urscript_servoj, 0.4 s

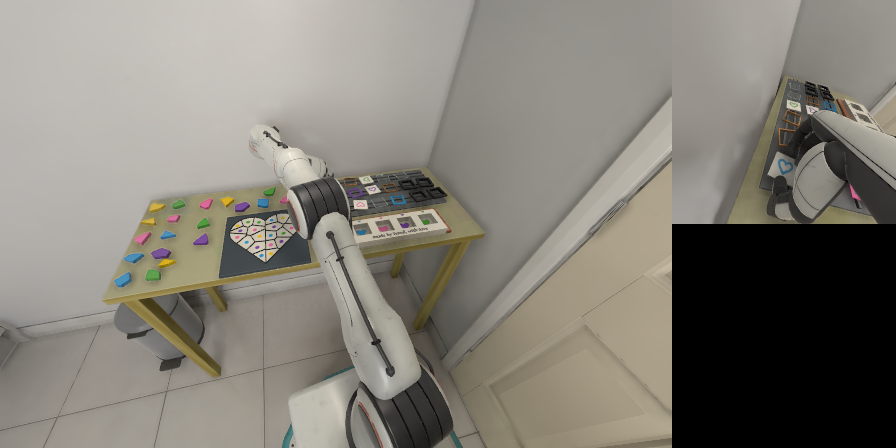R joints -7 53 49 -72 99 97, 826 -73 15, 29 -10 -95, -29 -96 1, 24, tips 24 35 155, 24 99 157, 9 62 104, -14 57 93, -30 56 84. Torso joints 332. Base. Camera 20 128 602, 67 -25 -70, -34 -94 0
servoj([-0.1197, 0.9215, 0.8598, -1.2524, 1.7230, 1.6891])
rq_move(211)
set_thumb([0.024, 0.035, 0.155])
set_index([0.024, 0.099, 0.157])
set_middle([0.009, 0.062, 0.104])
set_ring([-0.014, 0.057, 0.093])
set_little([-0.030, 0.056, 0.084])
set_torso([0.332])
set_base([0.000, 0.000, 0.0000])

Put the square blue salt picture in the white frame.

servoj([-0.1198, 0.9216, 0.8605, -1.2523, 1.7224, 1.6899])
rq_move(238)
set_thumb([0.024, 0.037, 0.154])
set_index([0.024, 0.095, 0.155])
set_middle([0.009, 0.062, 0.099])
set_ring([-0.014, 0.058, 0.087])
set_little([-0.030, 0.057, 0.079])
